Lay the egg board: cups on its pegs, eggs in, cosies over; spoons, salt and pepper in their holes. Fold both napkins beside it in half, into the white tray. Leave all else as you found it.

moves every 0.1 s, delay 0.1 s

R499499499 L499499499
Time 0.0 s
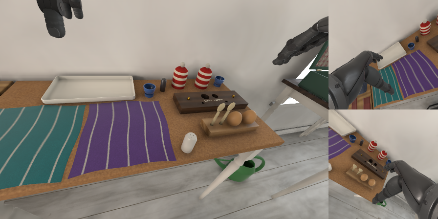C541 R578524317500600499469500595096t515488623i521606624m504606625r487607622l472604602e628518244 L466513305500600500531500405096t515512623i521394624m504394625r487393622l472396602e415499240 E481519

hold
Ri501500500r500489501l500498501
R500498498i502500500m501500500r500458494l502476507
Ri502500500m502500500r502437467l506446496
Rm502500500r503449447l507439468
Rr502477457l505461455
Rl501489465
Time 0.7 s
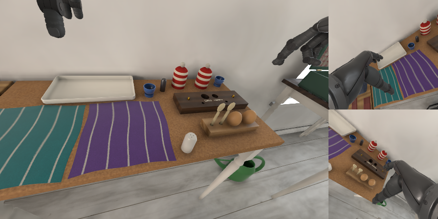C541 R578524317500600499469500595096t515488623i523606624m506606625r490540580l478541587e628518244 L466513305500600500531500405096t515512623i521394624m504394625r487393622l472396602e415499241 E481519

Rr500500496l500500486
Rr500500498l500502495
R499495498r500500498l500501497 L500495497
R500487496501500500500r500500498e501487496 L501486495501500500500e502492500
R501477495r500500498l501500498e502475491 L501476494e503483498
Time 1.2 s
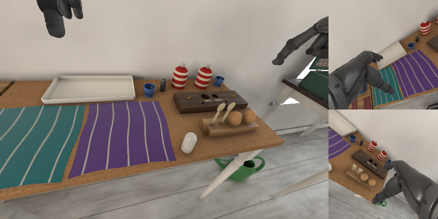C541 R578523317500600499469501595096t515488623i523606624m506606625r490540569l478539561e628516243 L466512305500600500531500405096t515512623i521394624m504394625r487393622l472396602e415498240 E481519

R501469494502500500500r500500498e502465489 L501469494502500500500e505476495
R500468496e499462491 L500469496e507476496
R499471499r500501499e498463492 L499472499e507476496
R498476501e499466493 L498476501e506478495
R499480501e501470494 L498480501e504479495
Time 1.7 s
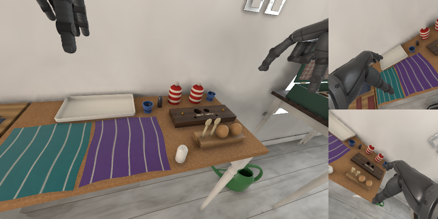C537 R576521323500600501468499595096t515488623i523606624m506606625r490540567l479539559e626510246 L464510309500600501532501405096t515512623i521394624m504394625r487393622l472396602e416498243 E481519

R499479500e501470495 L499480500e504479495
R499478500500500500500e500468495 L499479500500500500500e505478495
R498480500e499469496 L498481501e505480496
R498487502499500500500e501474498 L498488502499500500500e503484498
R498495503e501485500 L498497503e501492500
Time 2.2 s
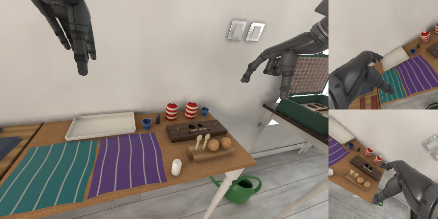C532 R574527342500600500470500595096t515488623i523606624m506606625r490540567l479539559e623510261 L461515330500600501530501405096t515512623i521394624m504394625r487393622l472396602e415503261 E481519

hold
hold
hold
hold
hold
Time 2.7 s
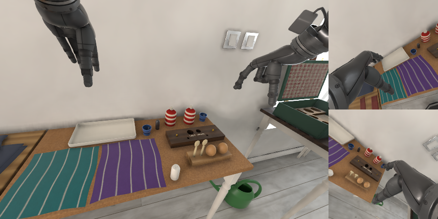C531 R569534341500600500467500594096t515488623i523606624m506606625r490540567l479539559e621516261 L457523327500600500533500406096t515512623i521394624m504394625r487393622l472396602e412510256 E481519

B503498500
B513492500
B527485500
B537479500
B537479500
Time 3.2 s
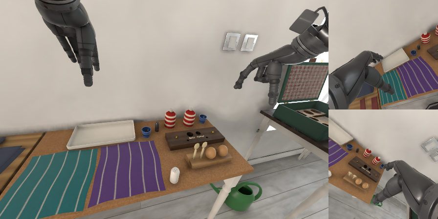C530 R571535346500600501468499595096t515488623i523606624m506606625r490540567l479539559e623519270 L459524332500600501532501405096t515512623i521394624m504394625r487393622l472396602e415512265 E481519

B530483501
B516491500
hold
hold
hold
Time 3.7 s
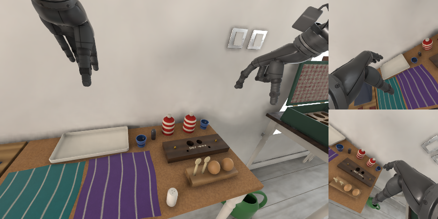C531 R570533337500600500468500595096t515488623i523606624m506606625r490540567l479539559e621516256 L458521323500600500532500405096t515512623i521394624m504394625r487393622l472396602e412509252 E481519

R500503504
hold
hold
hold
hold
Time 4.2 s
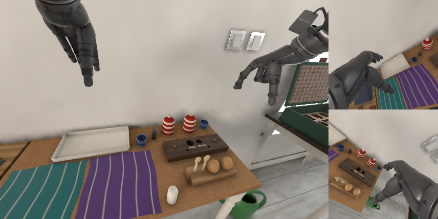C531 R571535342500600499468500595096t515488623i523606624m506606625r490540567l479539559e622517261 L459523328500600500533500405096t515512623i521394624m504394625r487393622l472396602e414510256 E481519

hold
hold
hold
R500499499
R503499498500501501500
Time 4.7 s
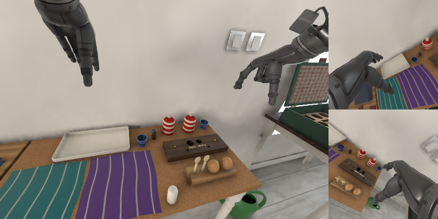C531 R571535342500600500468500595096t515488623i523606624m506606625r490540567l479539559e622517261 L459523328500600500533500405096t515512623i521394624m504394625r487393622l472396602e414510257 E481519

R508501499500502502500
R513504500500504503500e507509496
R517507501500505504500e509512495
R519510501500505506500e510516494
R521514501499506507500e512521495
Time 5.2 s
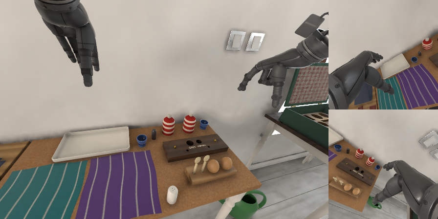C531 R577537342495600500473499596096t515488623i523606624m506606625r490540567l479539559e626522259 L459523327500600500533500405096t515512623i521394624m504394625r487393622l472396602e414510257 E481519

R522518502498506507500e512525497
R522521503498506508500e512529499
R519526505497506509500e511532501
R513529506497505509500e509534504
R506532508496504510500e507536507
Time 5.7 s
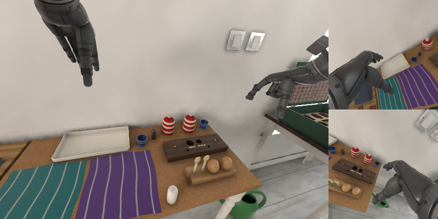C531 R587548345480598497483499599096t515488623i523606624m506606625r490540567l479539559e632537259 L459523327500600500533500405096t515512623i521394624m504394625r487393622l472396602e414510257 E481519

R498534510496502510500e504538512 L499499498
R489535512496501509500e501537516
R479535513496499508500e497536523
R469532514496497507500e493536527
R459529515496494506500e488532532
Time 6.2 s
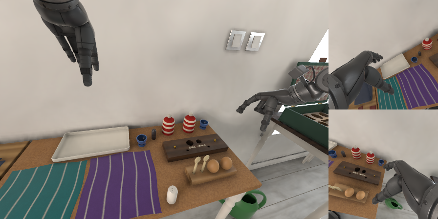C531 R581566350464593491485504599096t515488623i523606624m506606625r490540567l479539559e631556268 L459523327500600500533500405096t515512623i521394624m504394625r487393622l472396602e413510256 E481519

R451524515497493504500e483525535
R444517513499491502500e480518536
R438513511500490501500e476512538
R436507508501490499500e474505537
R436502505502490496500e471498537
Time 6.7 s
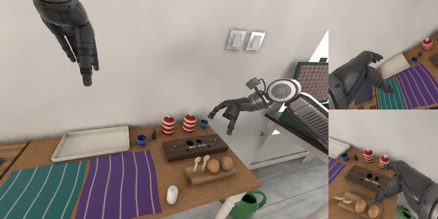C531 R555576357461590482470507595096t515488623i523606624m506606625r490540567l479539559e621564286 L459523327500600500533500405096t515512623i521394624m504394625r487393622l472396602e414510256 E481519

R438497502503490494500e470492535
R440494500505490493500e470486532
R444492498506490492500e471482528
R449490496507491491500e471478524
R455489495507492491500e471476521
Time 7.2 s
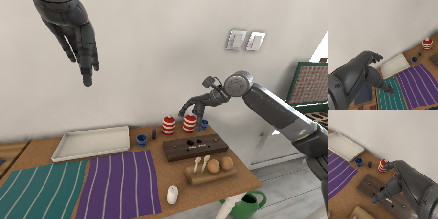C531 R526575358476595482455505589096t515488623i523606624m506606625r490540567l479539559e605557302 L459523327500600500533500405096t515512623i521394624m504394625r487393622l472396602e414510256 E481519

R462489494508494491500e475476516
R467490494508495491500e477477513
R473490495508496492500e478476510
R477490496507496492500e481477507
R482492496506497493500e484481505
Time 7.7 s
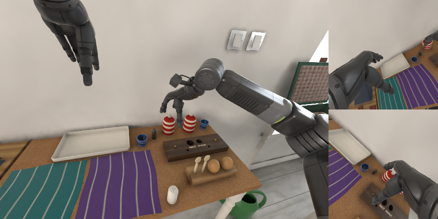C531 R510570356492599493447502584096t515488623i523606624m506606625r490540567l479539559e595544307 L459523327500600500533500405096t515512623i521394624m504394625r487393622l472396602e414510256 E481519

R487494496505498495500e489487503
R491494497504499496500e493489501
R495496498
R497497499
hold
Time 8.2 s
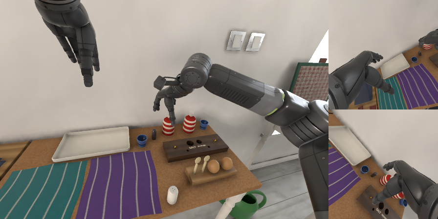C531 R505569356500600500444500583096t515488623i523606624m506606625r490540567l479539559e591540309 L459523327500600500533500405096t515512623i521394624m504394625r487393622l472396602e414510256 E481519

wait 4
R499498498
hold
hold
R500498498
hold
hold
R496501500t500504501i500493501m500496500
R493504501t500509501i500488501m500491500
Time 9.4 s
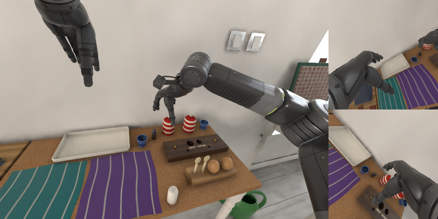C531 R505568356500600500444500583096t515488623i523605624m506606625r490540567l479539559e590540309 L459523327500600500533500405096t515512623i521394624m504394625r487393622l472396602e414510256 E481519

R490508502t500511501i501486501m500488500
R488511503t500513500i501494500m500488500
R484513505501500500500t500505500i500496500m500495500
R481516506t500505500i500497500m500495500
R478519506t500505500m500498500r500500499
